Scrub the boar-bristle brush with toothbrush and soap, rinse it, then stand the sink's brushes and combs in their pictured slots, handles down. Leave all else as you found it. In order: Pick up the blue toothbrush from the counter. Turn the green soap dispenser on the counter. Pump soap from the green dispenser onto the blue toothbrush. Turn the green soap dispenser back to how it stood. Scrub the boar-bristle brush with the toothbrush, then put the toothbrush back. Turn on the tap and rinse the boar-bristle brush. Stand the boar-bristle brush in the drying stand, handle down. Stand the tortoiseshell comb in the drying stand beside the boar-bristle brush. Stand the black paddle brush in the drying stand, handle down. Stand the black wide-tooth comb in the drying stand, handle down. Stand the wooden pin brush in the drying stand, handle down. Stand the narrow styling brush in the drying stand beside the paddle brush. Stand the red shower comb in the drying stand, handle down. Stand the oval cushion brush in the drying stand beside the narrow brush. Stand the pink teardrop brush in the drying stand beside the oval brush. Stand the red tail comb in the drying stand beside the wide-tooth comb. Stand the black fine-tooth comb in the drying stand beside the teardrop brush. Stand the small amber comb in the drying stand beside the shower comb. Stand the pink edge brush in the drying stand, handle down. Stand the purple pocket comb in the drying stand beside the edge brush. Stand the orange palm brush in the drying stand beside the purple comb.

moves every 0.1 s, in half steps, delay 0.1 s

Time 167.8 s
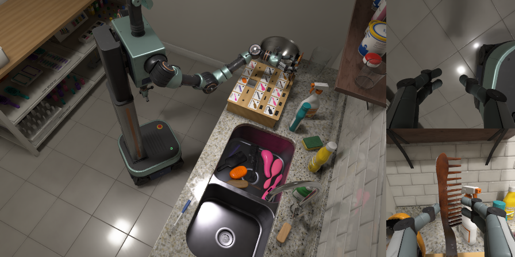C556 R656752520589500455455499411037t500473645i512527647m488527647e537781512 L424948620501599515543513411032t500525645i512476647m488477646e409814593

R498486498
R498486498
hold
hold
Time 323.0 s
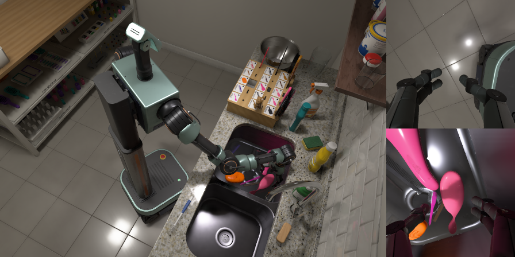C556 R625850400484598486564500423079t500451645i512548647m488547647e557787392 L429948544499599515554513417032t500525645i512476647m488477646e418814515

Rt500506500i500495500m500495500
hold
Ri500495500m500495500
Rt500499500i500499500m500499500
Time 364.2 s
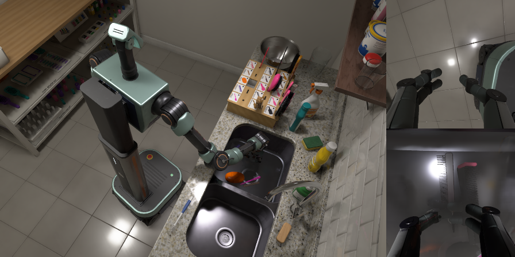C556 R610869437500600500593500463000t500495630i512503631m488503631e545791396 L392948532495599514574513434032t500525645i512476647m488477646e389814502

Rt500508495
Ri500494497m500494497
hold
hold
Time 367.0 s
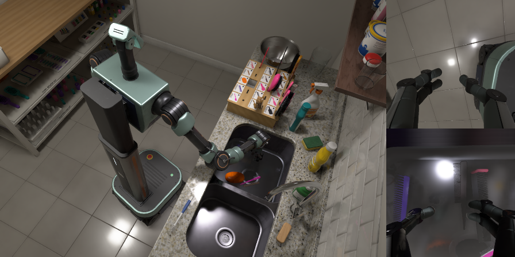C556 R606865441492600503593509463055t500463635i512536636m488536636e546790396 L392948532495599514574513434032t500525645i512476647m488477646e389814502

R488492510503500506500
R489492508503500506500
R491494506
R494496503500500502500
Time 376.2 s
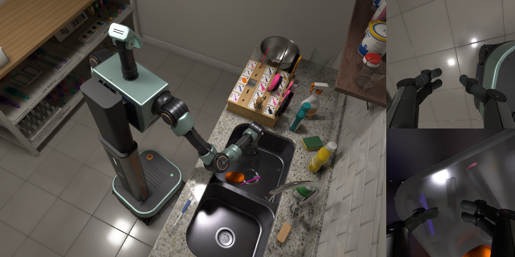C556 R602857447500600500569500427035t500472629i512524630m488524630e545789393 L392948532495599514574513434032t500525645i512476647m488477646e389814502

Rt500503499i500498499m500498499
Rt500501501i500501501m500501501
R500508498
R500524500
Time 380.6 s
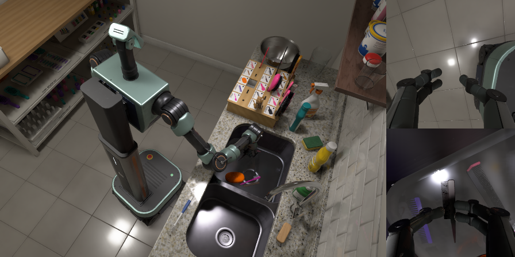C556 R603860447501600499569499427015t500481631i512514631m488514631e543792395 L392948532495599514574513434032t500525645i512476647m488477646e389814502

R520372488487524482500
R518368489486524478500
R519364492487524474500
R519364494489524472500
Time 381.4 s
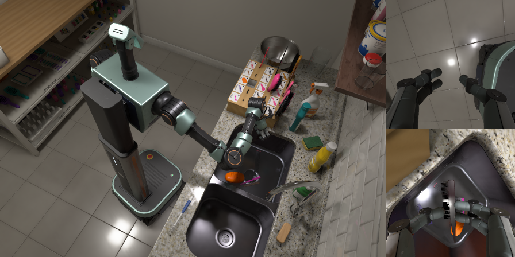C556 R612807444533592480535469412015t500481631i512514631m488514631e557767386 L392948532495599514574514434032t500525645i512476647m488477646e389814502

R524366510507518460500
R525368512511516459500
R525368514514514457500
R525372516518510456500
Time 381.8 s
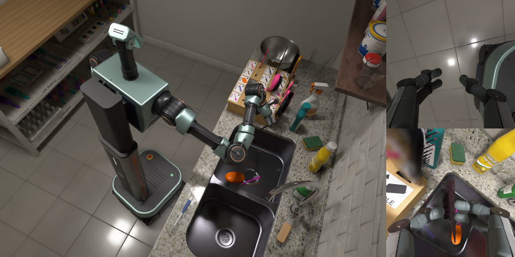C556 R618779446555581479514467407015t500481631i512514631m488514631e561760388 L392948532495599514574514434032t500525645i512476647m488477646e389814502

R528374519522508453500
R531376525524504453500
R530388533526504453500
R534398541528506454500
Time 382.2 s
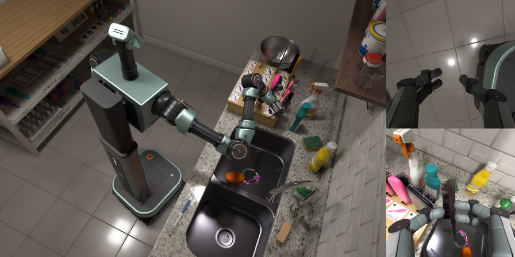C556 R625753451578562487500480402015t500481631i512514631m488514631e564758392 L392948532495599514574513434032t500525645i512476647m488477646e389814502

R529418548529512460500
R526434552529518468500
R516458554525524479500
R510474555520528488500
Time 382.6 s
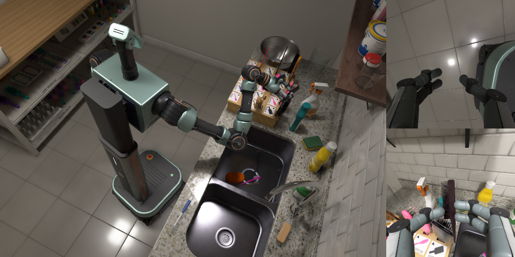C556 R631738459589544490489499401015t500481631i512514631m488514631e566771414 L392948532495599514574514434032t500525645i512476647m488477646e389814502

R504486558515534495500
R502492565512540500500
R496498566505538503500
R493498560501534504500
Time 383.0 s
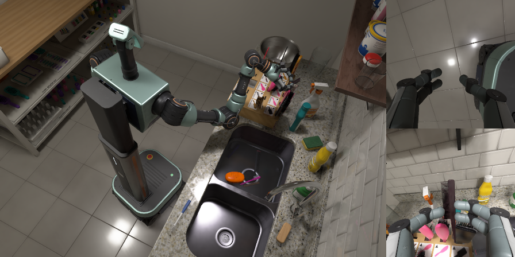C556 R634734472586543472463513408015t500481631i512514631m488514631e560776449 L392948532495599514574513434032t500525645i512476647m488477646e389814502

R491498540498524502500
R495498517498512500500
hold
hold
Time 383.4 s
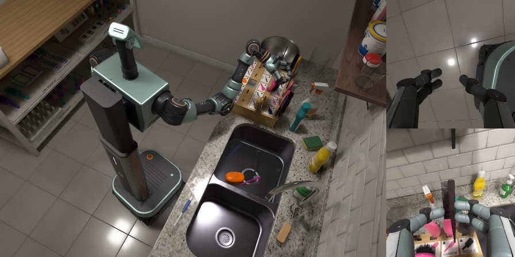C556 R632734479580544460451511414015t500481631i512514631m488514631e554772467 L392948533495599514574513434032t500525645i512476647m488477646e389814502

hold
R498498498
hold
R495498497
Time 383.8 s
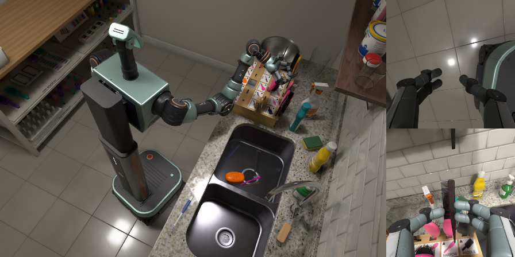C556 R633734479580544460451511414015t500481631i512514631m488514631e554772467 L392948532495599514574513434032t500525645i512476647m488477646e389814502

hold
hold
hold
B501500501
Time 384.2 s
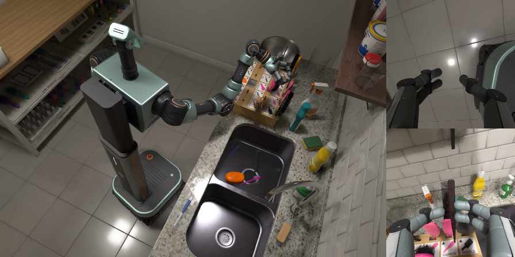C556 R632734479580544460451511414015t500481631i512514631m488514631e554772467 L392948532495599514574513434032t500525645i512476647m488477646e389814502

B509503506
B523509516
B538515526
B548519533
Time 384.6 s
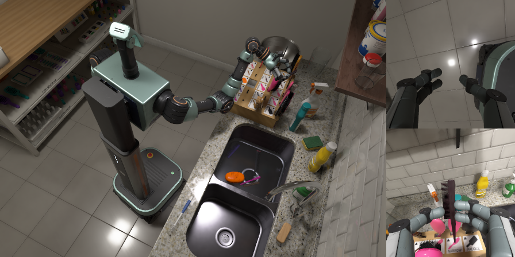C556 R633734488582544463453512412015t500481631i512514631m488514631e555772472 L391948536494599515576514437032t500525645i512476647m488477646e389814504

B549519533
B542517529
B528511520
B511505509
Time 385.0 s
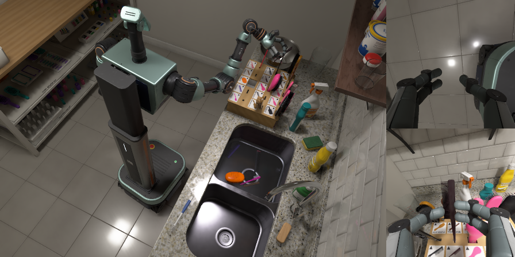C556 R636735529584544469461510408015t500481631i512514631m488514631e558772503 L391949552493599513581513443032t500525645i512476647m488477646e391814520

hold
hold
hold
hold
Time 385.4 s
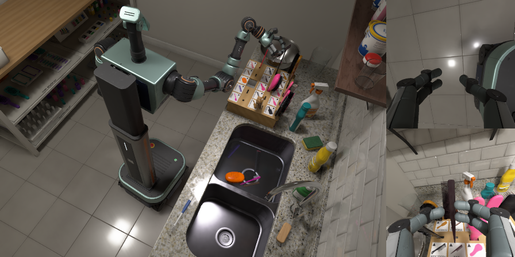C556 R634734527585544470462512408015t500481631i512514631m488514631e559772507 L389948552493599514582514444032t500525645i512476647m488477646e390814521

hold
hold
hold
hold
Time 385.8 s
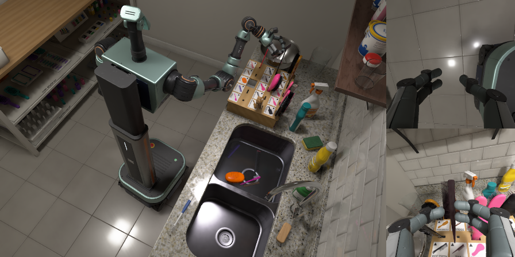C556 R635734530585544470462511408015t500481631i512514631m488514631e558772507 L390948553493599513582513444032t500525645i512476647m488477646e391814522

hold
hold
R498502500500500498500
R499526506492506491500
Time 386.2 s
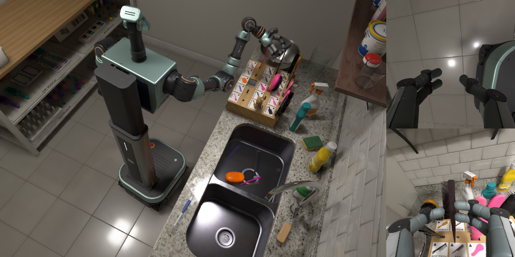C556 R635734529585544470462511408015t500481631i512514631m488514631e559772507 L390948552493599513582513444032t500525645i512476647m488477646e391814522

R498556511484510481500
R499592518474512468500
R501614518468512459500
R509618506468506459500
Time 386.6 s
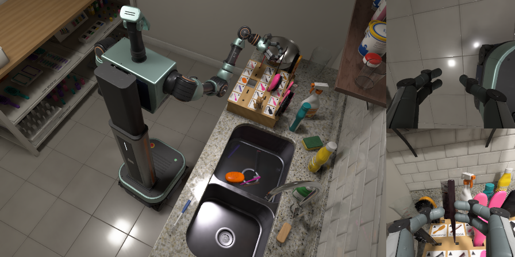C556 R635748532588525459457505410015t500481631i512514631m488514631e552782506 L390948552493599513582513444032t500525645i512476647m488477646e391814522

R517608493473498464500
R514578489484496479500
R505550493
R500520498
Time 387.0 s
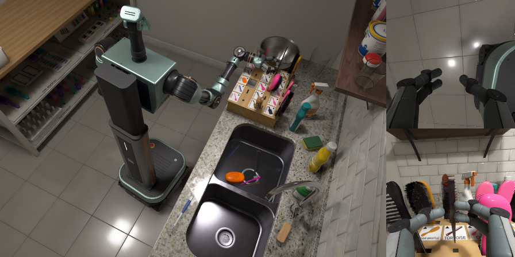C556 R638767531590500457457500410015t500481631i512514631m488514631e543796496 L390948552493599514582513444032t500525645i512476647m488477646e391814522

hold
hold
hold
hold
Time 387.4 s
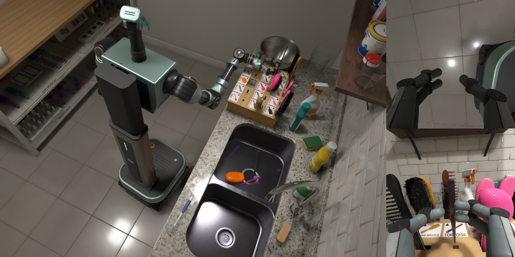C556 R638769532590500457457499410015t500481631i512514631m488514631e542797496 L390948552493599513582513444032t500525645i512476647m488477646e391814522

hold
R498500498
R499504496500502500500
R499510496500504500500
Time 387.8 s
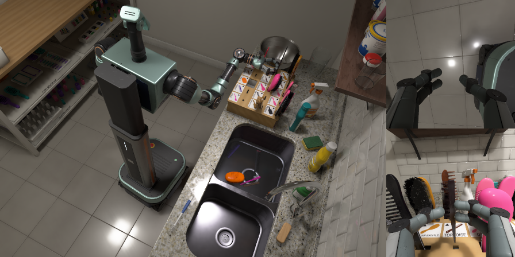C556 R638769532590500457457500410015t500481631i512514631m488514631e542797495 L390948552493599513582513444032t500525645i512476647m488477646e391814522

R499510496
R499510496502504500500
R499510496
R500510498
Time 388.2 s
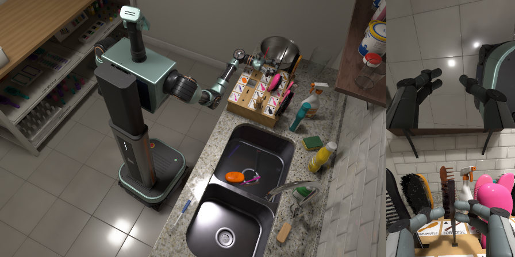C556 R638772531589500455455500411015t500481631i512514631m488514631e542797496 L390948552493599513582513444032t500525645i512476647m488477646e391814522

R498510498
R498510498
R500510498
R500506498
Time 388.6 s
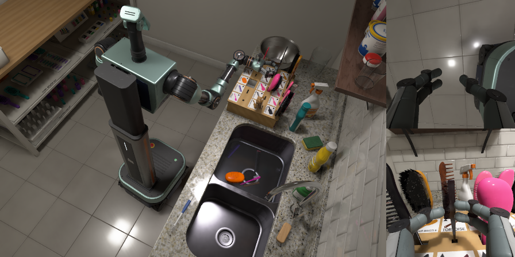C556 R638774531589500454454500411015t500481631i512514631m488514631e542797495 L390948552493599513582513444032t500525645i512476647m488477646e391814522

hold
hold
hold
R498512498
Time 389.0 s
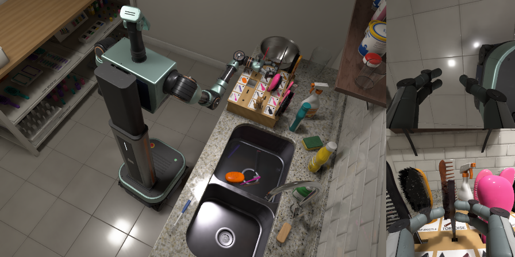C556 R638775531589500454454500411015t500481631i512514631m488514631e542797495 L390948552493599513582513444032t500525645i512476647m488477646e391814522

R498526498498498500500
R500534500492498503500
R502530502489500504500
R500524502489500504500
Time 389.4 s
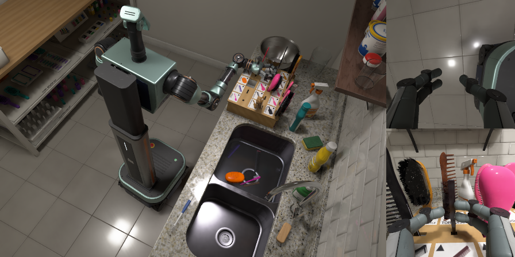C556 R638780531589500455455497411015t500481631i512514631m488514631e541798494 L390948552493599513582513444032t500525645i512476647m488477646e391814522

R500518502491500504500t500508496i500494497m500494497
R500510500t500503499i500498499m500498499
Rt500499500i500501500m500501500
Rt500498500i500502500m500502500
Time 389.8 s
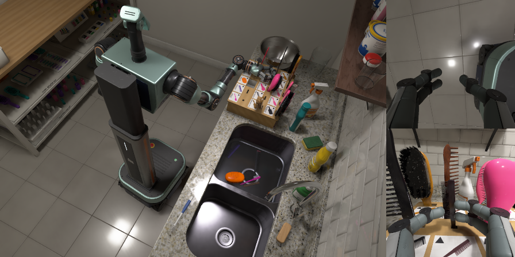C556 R639784532589499455455491411015t500481631i512514631m488514631e541799494 L390948552493599513582513444032t500525645i512476647m488477646e391814522

Rt500496500i500504500m500504500
Rt500494500i500509500m500508500
Rt500496499
Ri500505500
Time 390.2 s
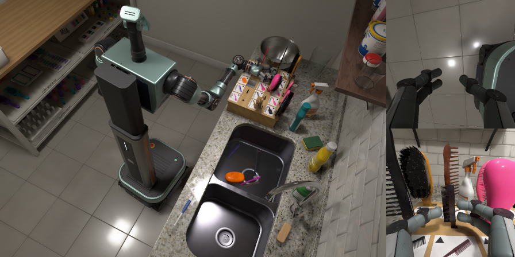C556 R639784532589499455455491411026t500476631i512520631m488519631e541799495 L390948552493599513582513444032t500525645i512476647m488477646e391814522

Rt500500499i500502499
Ri500500499
Rt500501500
hold
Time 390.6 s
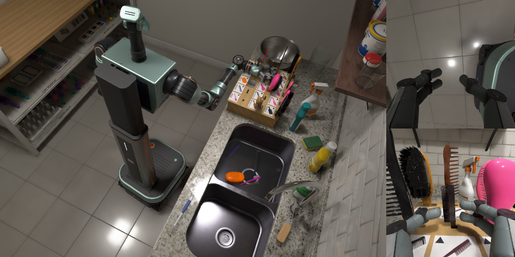C556 R639784532589499455455491411030t500476630i512523631m488522631e541799494 L390948552493599513582513444032t500525645i512476647m488477646e391814522

hold
hold
R485496505
R472490511500502502500
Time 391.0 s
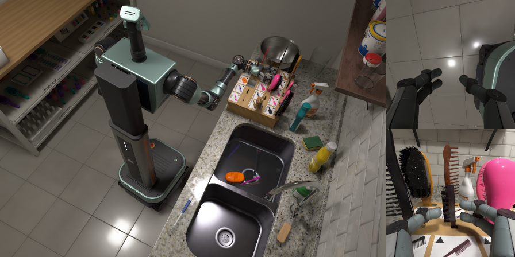C556 R639784532589499455455491411029t500476630i512523631m488522631e541799494 L390948552493599513582513444032t500525645i512476647m488477646e391814522

R464474515500504510500
R467450510499508518500t500496500i500504500m500504500
R486418499498510533500t500493500i500506500m500507500
R508394486496510545500t500494500i500506500
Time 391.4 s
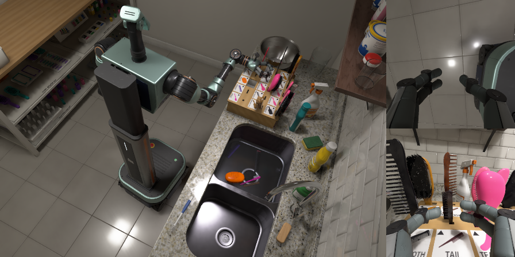C556 R633779534588505453454488412030t500476630i512523631m488523631e538797499 L390948552493599513582513444032t500525645i512476647m488477646e391814522

R528386477495502552500
R541386470494492554500m500501499
R551398456491478550500
R555406445490466545500
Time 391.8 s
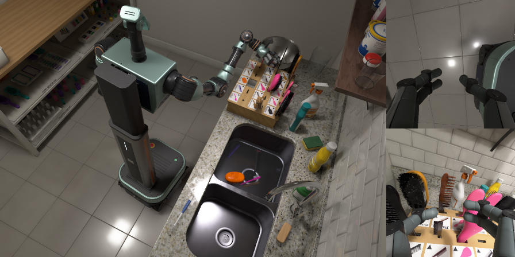C556 R638756530580536452462467413042t500470630i512529631m488529631e551783506 L390948552493599513582513444032t500525645i512476647m488477646e391814522

R558416437488456537500
R555424435489452530500
R545442445490456522500
R531456460492466514500
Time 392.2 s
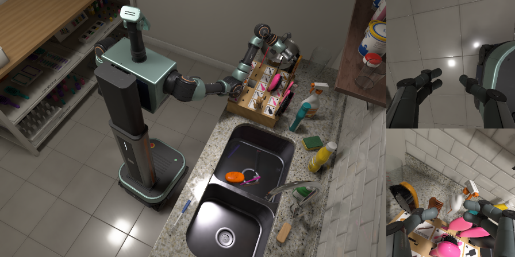C556 R650740518580553472499455410042t500470630i512529631m488529630e569770495 L390948552493599514582513444032t500525645i512476647m488477646e391814522

R516474479495480507500
hold
hold
hold
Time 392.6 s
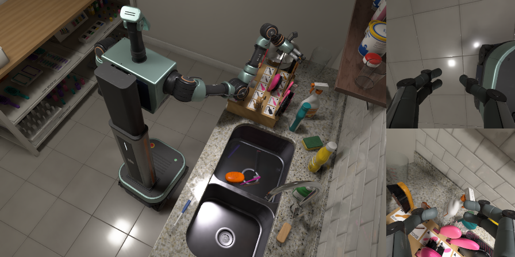C556 R653736514580556481512453413042t500470630i512529631m488529630e575765487 L390948552493599513582513444032t500525645i512476647m488477646e391814522

hold
B496500497
B485502486
B469505472
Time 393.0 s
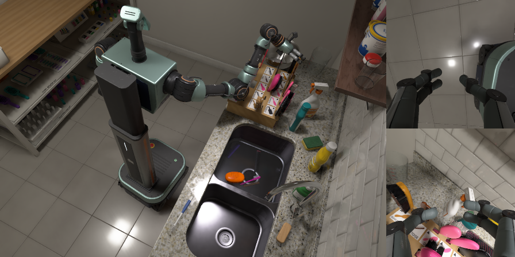C556 R653736513580556480511453413042t500470630i512529631m488529630e575765487 L390948552493599513581513444032t500525645i512476647m488477646e391814521

B456507460
B452507457
B460506464
B476504479
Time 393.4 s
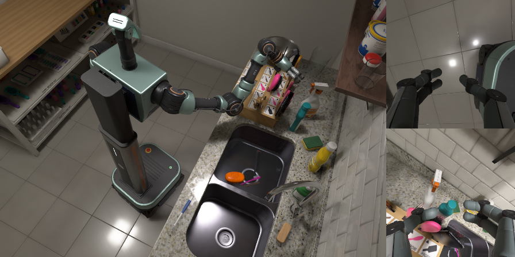C556 R642735475578556472501454411042t500470630i512529631m488529630e565765462 L386948544495599515575514435032t500525645i512476647m488477646e384814515

hold
hold
hold
hold
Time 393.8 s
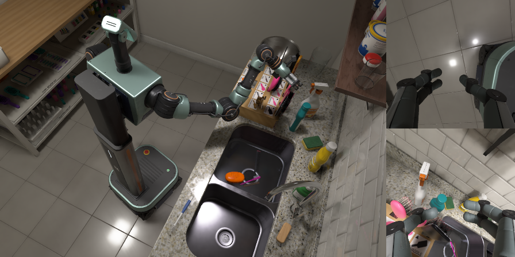C556 R641736471577556470500453412042t500470630i512529631m488529630e559765454 L386948544495599514573513433032t500525645i512476647m488477646e382814513

hold
hold
hold
hold
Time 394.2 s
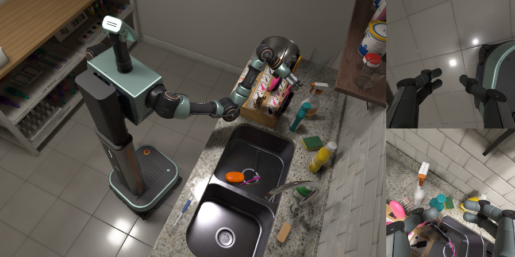C556 R640735469577556470499453412042t500470630i512529631m488529630e560765454 L385948543495599514573513433032t500525645i512476647m488477646e382814513

R500500502
hold
hold
R499504486497488505500
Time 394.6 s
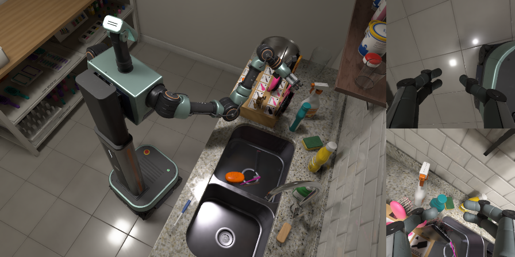C556 R641736470577556470500453412042t500470630i512529631m488529630e560765454 L386948544495599514573513433032t500525645i512476647m488477646e382814513

R503512473494476511500
R504520457489464518500
R502524447486456523500
R496526442485454527500
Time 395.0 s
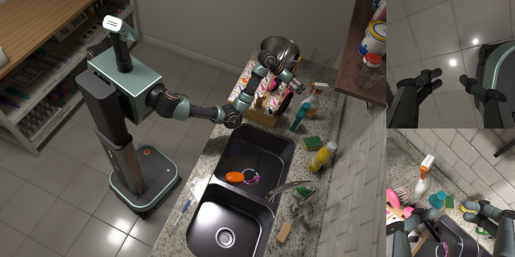C556 R642739464576562481520449416042t500470630i512529631m488529630e562765443 L386948544495599514573513433032t500525645i512476647m488477646e382814513

R485528442486454533500
R477532441489456539500
R473540440489458543500
R471558440491462548500
